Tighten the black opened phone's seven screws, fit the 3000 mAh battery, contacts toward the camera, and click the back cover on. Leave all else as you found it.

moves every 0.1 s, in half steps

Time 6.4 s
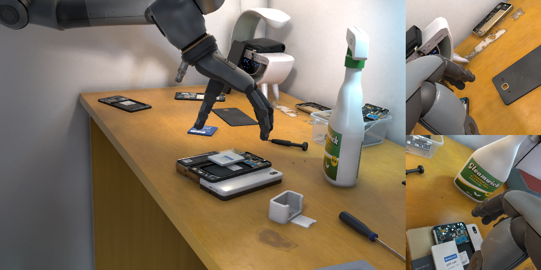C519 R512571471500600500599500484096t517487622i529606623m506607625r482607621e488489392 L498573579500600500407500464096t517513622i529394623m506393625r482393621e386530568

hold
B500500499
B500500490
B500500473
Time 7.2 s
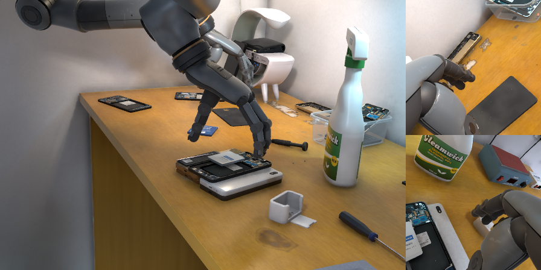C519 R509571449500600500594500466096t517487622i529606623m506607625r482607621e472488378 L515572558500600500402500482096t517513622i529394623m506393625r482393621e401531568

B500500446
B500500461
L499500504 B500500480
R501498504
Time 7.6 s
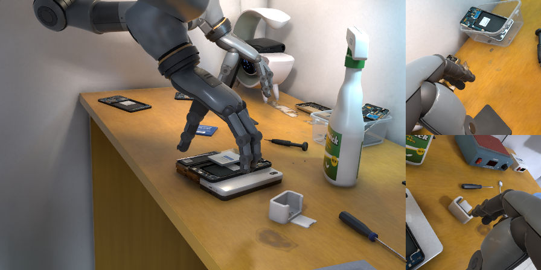C519 R505571438500600500590500457096t517487622i529606623m506607625r482607621e459488369 L522572546499600500400499492096t517513622i529394623m506393625r482393621e412531567

L499500504
R501500502
hold
hold
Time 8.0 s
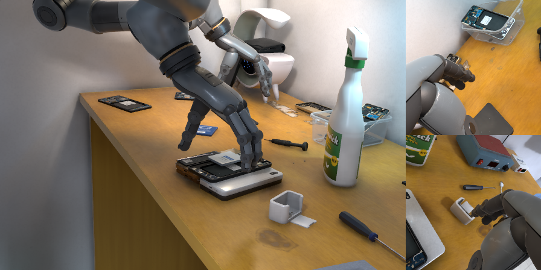C519 R505571439500600500590500457096t517487622i529606623m506607625r482607621e459489369 L522572547500600500400500491096t517513622i529394623m506393625r482393621e411531567

hold
hold
Lm500508500r500502501
Lm500530495r502525501
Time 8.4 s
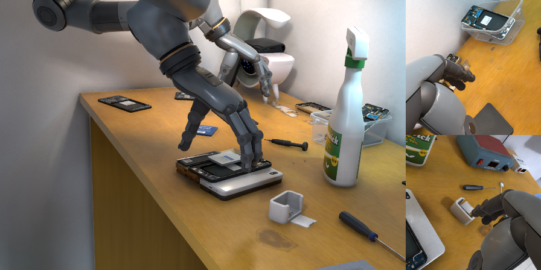C519 R505571439500600500590500457096t517487622i529606623m506607625r482607621e459489370 L522572547500600500400500491096t517513622i529394623m506398625r482395622e411531567

Lm500553475r505554485
Li500501500m500551455r504559459
Lm500530458r502538447
hold
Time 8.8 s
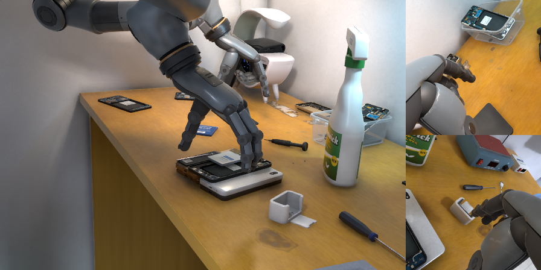C519 R505571439500600500590500457096t517487622i529606623m506607625r482607621e459488369 L522572546500600500400500491071t517513622i529395624m506455580r487459576e411531567

Lr500502484
Lm500501497r500500495
L503502495500494500500t500497501i499508501
L518508469500472500500t500495501r500500499
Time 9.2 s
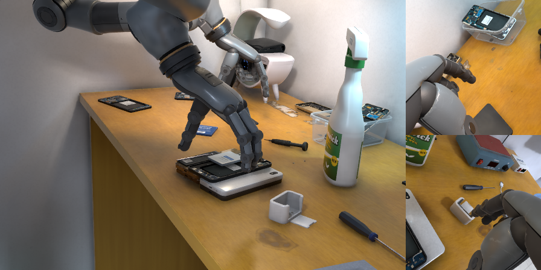C519 R505570439500600500590500457096t517487622i529606623m506607625r482607621e459488369 L523573546499600500401499487067t517512622i528400624m506456575r487459567e412531566

L530514443500448500500t500493502i499509501
L538514427500438500500t500490501i499507501e558522405
L538514425502436500500t500488499i499509497e572506431
L538514427502436499500t500489495i499512489e587490455
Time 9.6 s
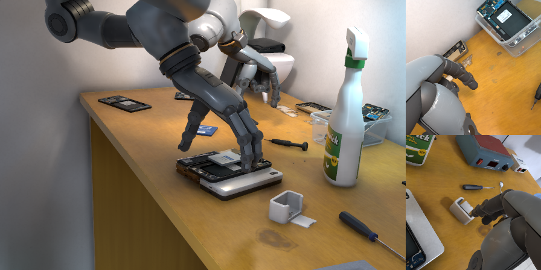C519 R505571439500600500590500457096t517487622i529606623m506607625r482607621e459489369 L530576530499600500416499445048t517498623i527412623m506456575r487460567e423535550

L537516431500436498500t500490490i499512485e595480463
L537516431500436498500t500488486i499510488e601470454
L536520435500440500500t500489488i499510494e597464445
L529540447500454500500t500489493i499510498e574466440
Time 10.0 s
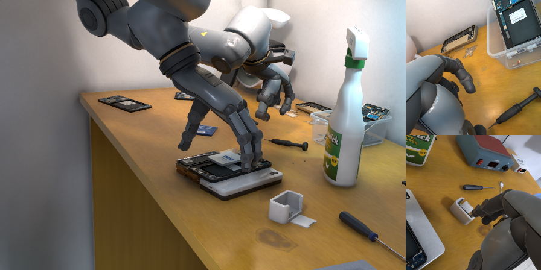C519 R505571439500600500590500457096t517487622i529606623m506607625r482607621e459489369 L538581516500600500449500414026t517484609i526427609m506456575r487460567e444529540

L519556465500468500500t500490498i499505500
L508542485499484498500t500495500i499505500
Lt500498500i500504500
hold
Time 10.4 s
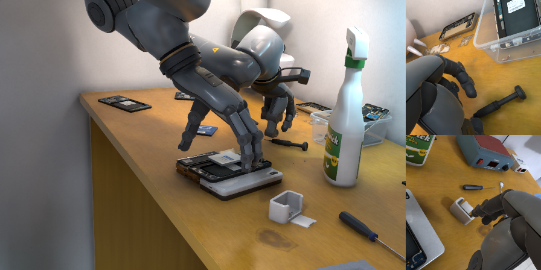C519 R505571439500600500590500457096t517487622i529606623m506607625r482607621e459488369 L540588513500600500458500409016t517477608i526433609m506456575r487460567e450525532

Lt500498500
Lt500497500
hold
L500502500t500497498i499505498m500500499r500500499
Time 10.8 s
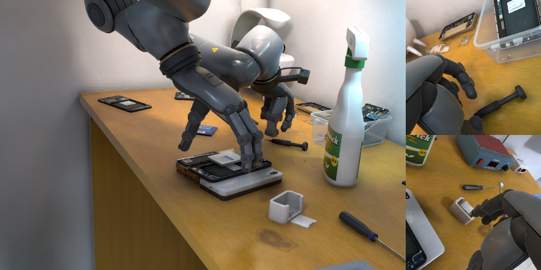C519 R505571439500600500590500457096t517487622i529606623m506607625r482607621e459488369 L540588513500600500458500409013t517474608i526434609m506456575r487460567e450526532

L498506501t500500499i500501499m500499500r500501500
L498510501t501496498i500504498m500500499r500500498
L497512503t500500501i500497501m500500501r500500501
L500512502
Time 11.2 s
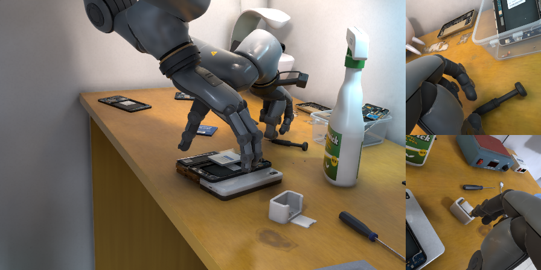C519 R505571439500600500590500457096t517487622i529606623m506607625r482607621e459488369 L539590514500600500458500409009t518472607i526436608m506456574r487460566e450526532

L500512502r500500501
L500510500
L498510501
L500510500
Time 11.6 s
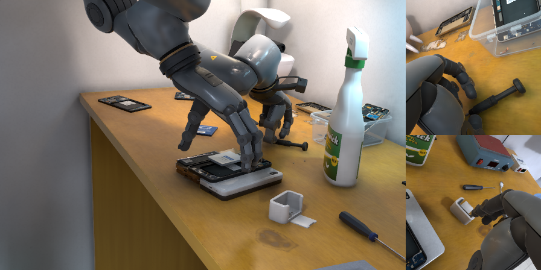C519 R505571439500600500590500457096t517487622i529606623m506607625r482607621e459488369 L539592514500600500458500409011t517473608i526434609m506456575r487460567e450526532

L500512500
L500512500
L500512502
L500510500
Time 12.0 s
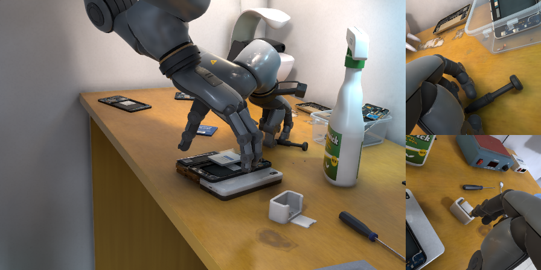C519 R505570439500600500590500457096t517487622i529606623m506607625r482607621e459488369 L539594514501600500458500409011t517473607i526434609m506456575r487460567e450525531

L500500502
L500498502
hold
hold
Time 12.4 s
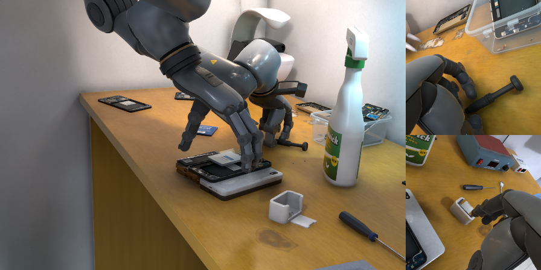C519 R505571439500600500590500457096t517487622i529606623m506607625r482607621e459489369 L540594514500600500458500409011t517473608i526434609m506456575r487460567e450525531

hold
hold
Lt500495500i500504500
Li500505500
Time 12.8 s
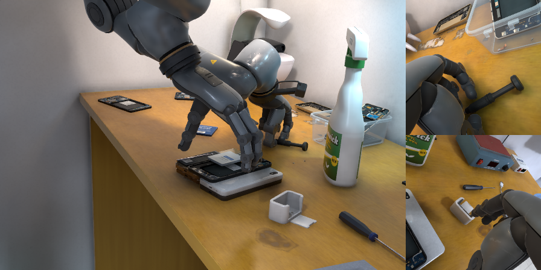C519 R505571439500600500590500457096t517487622i529606623m506607625r482607621e459488369 L539594514500600500458500409008t517471608i525436609m506456575r487460567e450525531

Li500505500
Li500505500
Li500505500
Lt500499500i500505500
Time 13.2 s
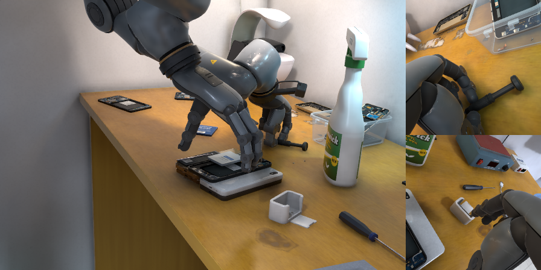C519 R505571439500600500590500457096t517487622i529606623m506607625r482607621e459488369 L539594514500600500458500409002t518468608i525442609m506456575r487460567e450525531

Lt500497500i500505500
Lt500500499i500501499
L498502500t500498498i500502498m500500498r500500499
L500504500t501496497i500504497m500500497r500500497
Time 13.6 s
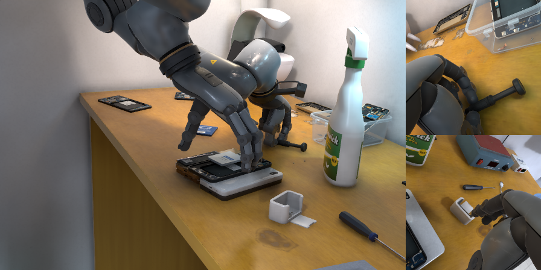C519 R505571439500600500590500457096t517487622i529606623m506607625r482607621e459488369 L539594514500600500458500409001t517468607i525444608m506456574r487460566e450525531

Lt501495498m500500497
L500502500t501494499i500505498m500500497r500500497
Lm500500497r500500497
Lm500500497r500500497
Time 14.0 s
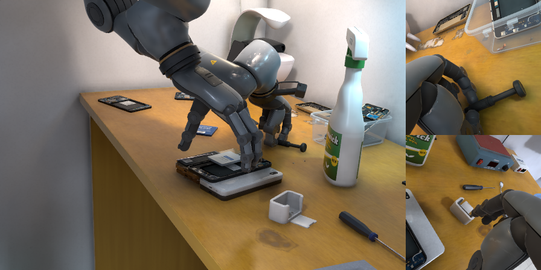C519 R505570439500600500590500457096t517487622i529606623m506607625r482607621e459488369 L539594514501600500458500409000t517466607i525444608m506456570r487460562e450525531

L500504502m500500497r500500497
Lt501495498i500506497m500500497r500500497
hold
Lm500500497r500499498
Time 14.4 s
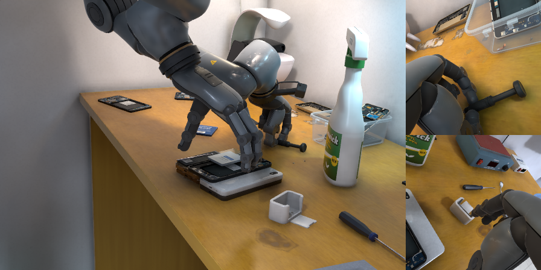C519 R505570439500600500590500457096t517487622i529606623m506607625r482607621e459488369 L539595514501600500458500409000t517466607i525445608m506456567r487460559e450525531

hold
hold
R505494481500488500500 L498492501t502494498i500506497m500499498r500499499
R509488463500478500500 L498482501t502490496i499509495m500499499
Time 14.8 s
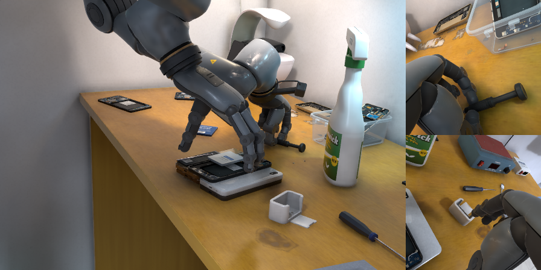C519 R506570436500600500593500462096t517487622i529606623m506607625r482607621e459487368 L539594514500600500458500409000t517466607i525445608m506455564r487458557e450526531

R509486453500474500500 L500474498i499510495r500499499
R509486453500474500500 L499472494502502500500t502489495r500499499
R511486453500474500500 L495470485502512500500i499510494
R511486455500474500500 L492468473500524500500
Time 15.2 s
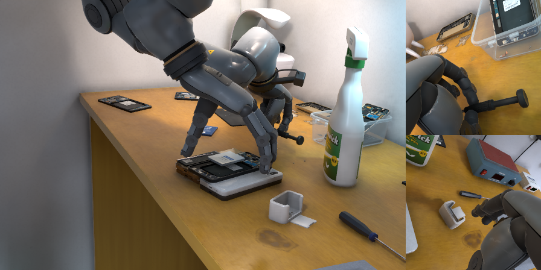C519 R508567426500600500598500481096t517487622i529606623m506607625r482607621e452474361 L539587512500600500452501412000t516466607i525446608m506455564r486457556e449526532

R511486455500472500500 L490466465500530502500t504489495e490508524
R511486453500472500500 L487468458500532502500e498502533
R511486453500474500500 L488468456500534500500e499500529
R509488453500474500500 L490468456500534500500e502498527
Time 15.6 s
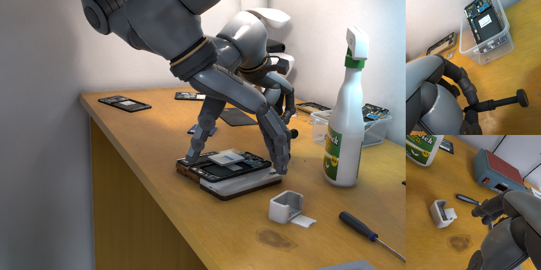C519 R511564416500600500600500502096t517487622i529606623m506607625r482607621e446463358 L536580503500600500432500426000t516466607i525446608m506455564r486457556e447527538

R509488455500474500500 L490468456500534500500e508494529
R511486455500474500500 L488468456500534500500e507494524
R511486455502474500500 L487470458500534502500e504496517
R510488457502476500500 L489472460500532502500e508494518
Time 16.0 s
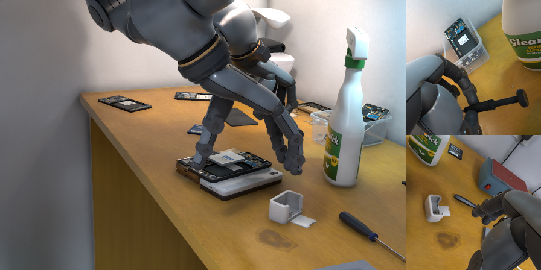C519 R513561407500600500598500521096t517487622i529606623m506607625r482607621e441455357 L534574494500600501416500445000t516466607i525446608m506455564r486457556e448526543

R507492471500484498500 L493480476500520500500e509494514
L498492491
R500500500
hold
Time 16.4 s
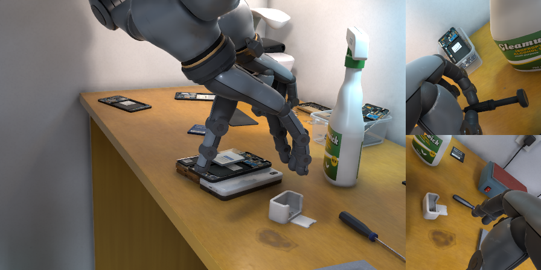C519 R513561404500600500597500526096t517487622i529606623m506607625r482607621e440453357 L534572491500600501413500450000t516466607i525446608m506455564r486457556e449526545

B499500501
B492500506
B479500516
B465499528
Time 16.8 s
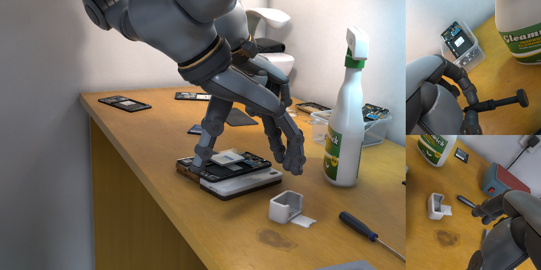C519 R511561407500600500596500528096t517487622i529606623m506607625r482607621e438453357 L529573494499600501415500448000t516466607i525446608m506455564r486457556e445526545

R491494502 L491494504 B452498538
B444498543
R495496503 B440498543
B441498543
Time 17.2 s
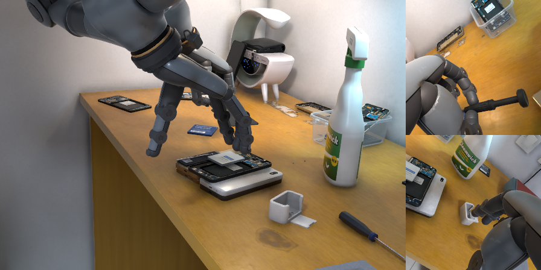C519 R494560419501600500592499540096t517487622i529606623m506607625r482607621e430453360 L500572508500600500422500438000t516466607i525446608m506455564r486457556e414526548

B447498541
B456498534
B468499524
R504502499 B482499511
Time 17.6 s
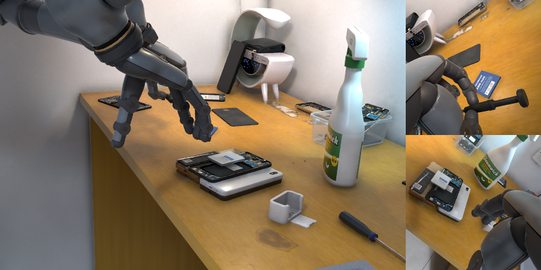C519 R482560426501600500587499549096t517487622i529606623m506607625r482607621e424453362 L480572516500600501428501430000t516466607i525446608m506455564r486457556e387526547

L507502498 B494500506
R507504498500500502500 L507504498 B500500514
B501500531
R501500504 L499502506t505489496i499510494 B501500549
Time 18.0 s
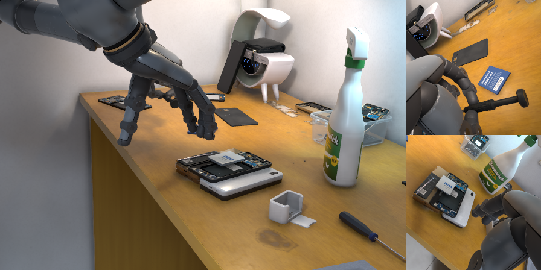C519 R485561433500600500585500553096t517487622i529606623m506607625r482607621e427453364 L478572522500600501432500426000t516466607i525446608m506455564r486457556e383526547

R496496507 B500500562
B500500569
R500500502 B500500571
B500500570
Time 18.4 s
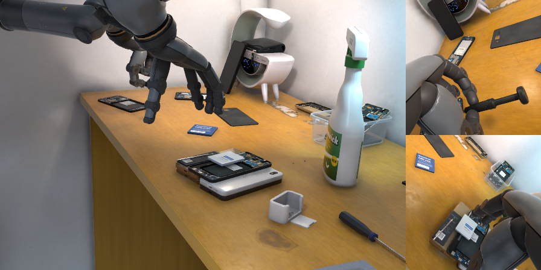C519 R489561462500600500572500569096t517487622i529606623m506607625r482607621e446453381 L464572547500600501448500414000t517466607i525446609m506455564r486457556e367526552

B500500565
L498498500 B500500555
B500500541
B500500526
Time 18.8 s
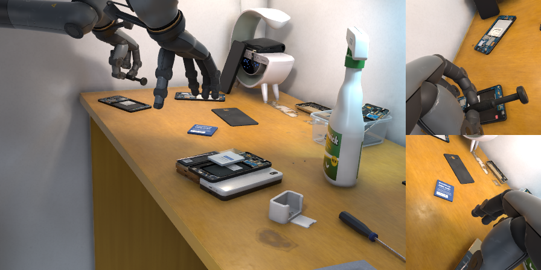C519 R489561483500600500561500579096t517487622i529606623m506607625r482607621e459453399 L451572564500600500462500407000t517466607i525446609m506455564r486457556e353526554

R501500496 L503498497
R501500494
L503500497
hold
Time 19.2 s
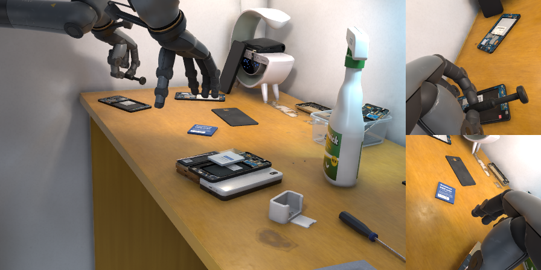C519 R489561483500600500560500580096t517487622i529606623m506607625r482607621e461453400 L451572564499600501463500407000t517466608i525446609m506455564r486457556e352526554

hold
hold
hold
hold
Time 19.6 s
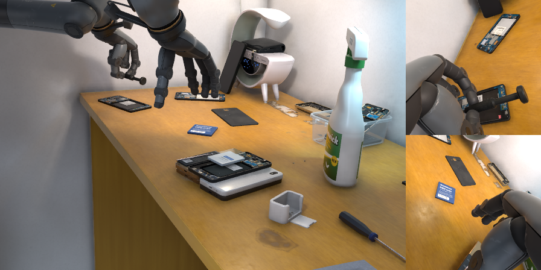C519 R489561483500600500560500580096t517487622i529606623m506607625r482607621e460453400 L451572564500600500463500407000t517466608i525446609m506455564r486457556e352526554

hold
hold
hold
hold
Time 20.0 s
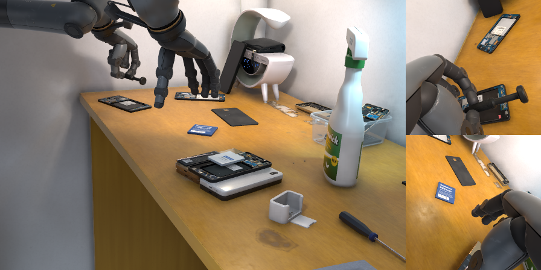C519 R489561483500600500560500580096t517487622i529606623m506607625r482607621e460453400 L451572564500600500463500407000t517466608i525446609m506455564r486457556e352526554

hold
hold
hold
hold
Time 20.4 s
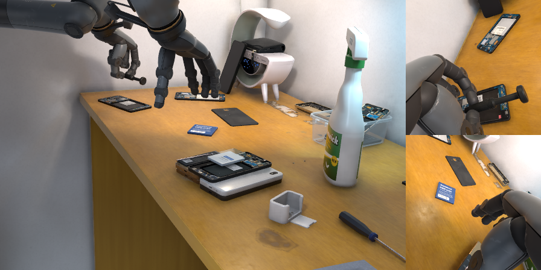C519 R489561483500600500560500580096t517487622i529606623m506607625r482607621e461453400 L451572564500600500463500407000t517466608i525446609m506455564r486457556e352526554

hold
hold
hold
hold
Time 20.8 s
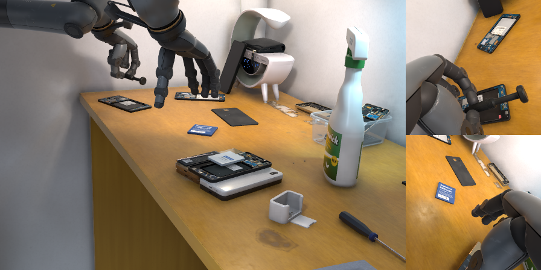C519 R489561483500600500560500580096t517487622i529606623m506607625r482607621e461453400 L451572564500600500463500407000t517466608i525446609m506455564r486457556e352526554

hold
hold
hold
hold
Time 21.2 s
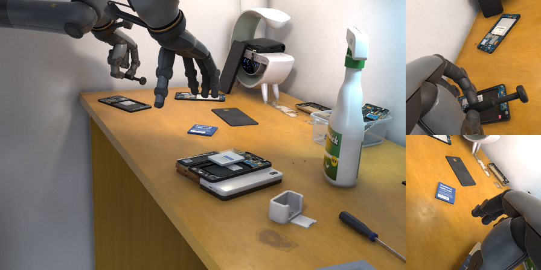C519 R489561483500600500560500580096t517487622i529606623m506607625r482607621e460453400 L451572564500600500463500407000t517466608i525446609m506455564r486457556e352526554

hold
hold
hold
hold
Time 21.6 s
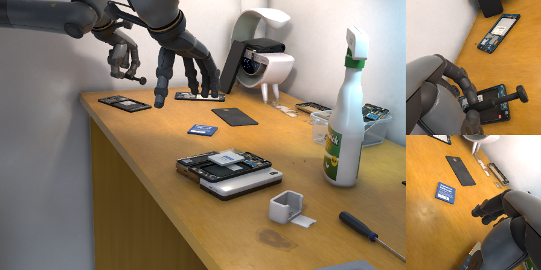C519 R489561483500600500560500580096t517487622i529606623m506607625r482607621e461453400 L451572564500600500463500407000t517466608i525446609m506455564r486457556e352526554

hold
hold
hold
hold
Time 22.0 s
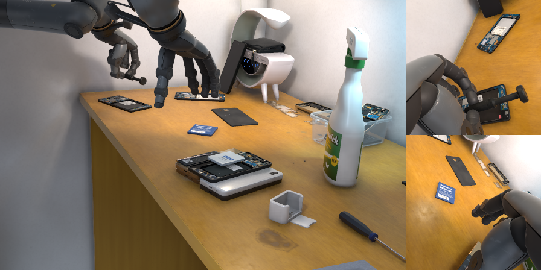C519 R489561483500600500560500580096t517487622i529606623m506607625r482607621e461453400 L451572564500600500463500407000t517466608i525446609m506455564r486457556e352526554

hold
hold
hold
hold
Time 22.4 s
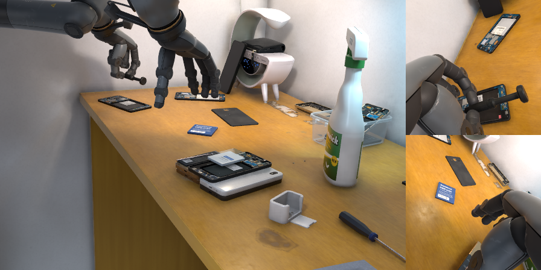C519 R489561483500600500560500580096t517487622i529606623m506607625r482607621e460453400 L451572564500600500463500407000t517466608i525446609m506455564r486457556e352526554

hold
hold
hold
hold
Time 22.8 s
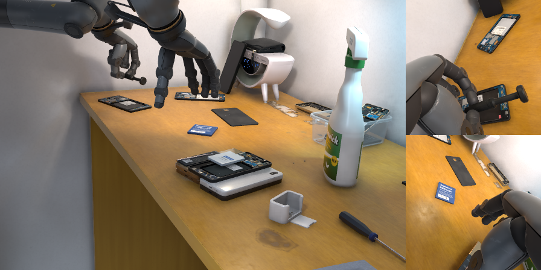C519 R489561483500600500560500580096t517487622i529606623m506607625r482607621e461453400 L451572564500600500463500407000t517466608i525446609m506455564r486457556e352526554

hold
hold
hold
Lt504488494
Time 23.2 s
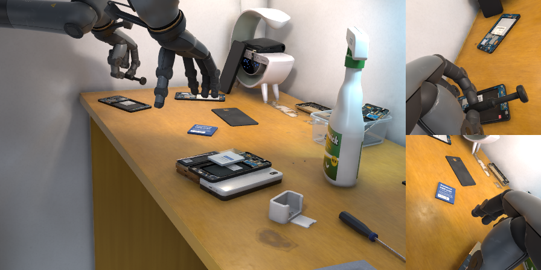C519 R489561483500600500560500580096t517487622i529606623m506607625r482607621e461453400 L451572564500600500463500407000t517466608i525446609m506455564r486457556e352526554

hold
hold
hold
R495498503501504502500
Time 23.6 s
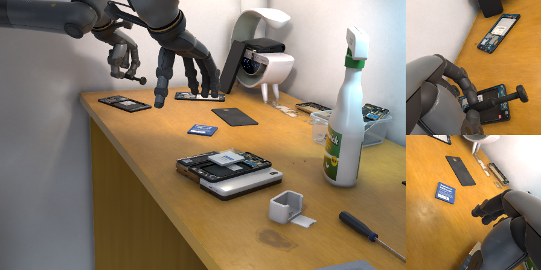C519 R489561483500600500560500580096t517487622i529606623m506607625r482607621e461453400 L451572564500600500463500407000t517466607i525446609m506455564r486457556e352526554

R488498507506508510500
R478496515510514517500
R470492522515522524500
R462486528519530533500
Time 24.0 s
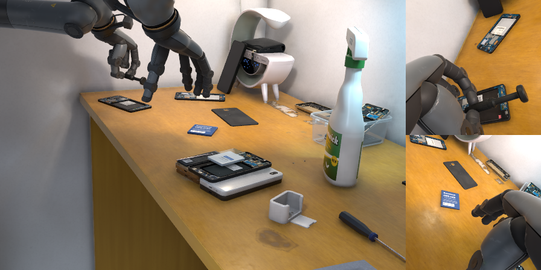C519 R484560486489599508568502573096t517487622i529606623m506607625r482607621e461453400 L451572564500600500463500407000t517466607i525446609m506455564r486457556e352526554

R455482534523536540500
R453476540526542547500e497508495
R452470544528550554500e496512493
R456462547531556561500e496508493
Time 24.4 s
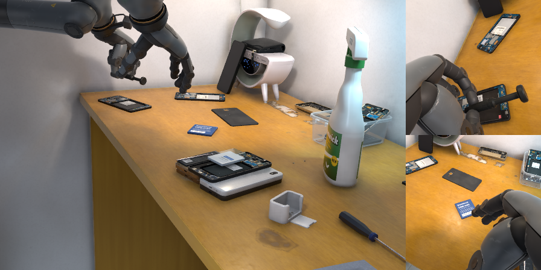C519 R472553497460584537586521546096t517487622i529606623m506607625r482607621e460454399 L451572564500600500463500407000t517466607i525446609m506455564r486457556e352526554

R461454550533562568500e496506493
R471450551532568573500e496510493
R480446549531572577500e494510490
R491444545531576584500
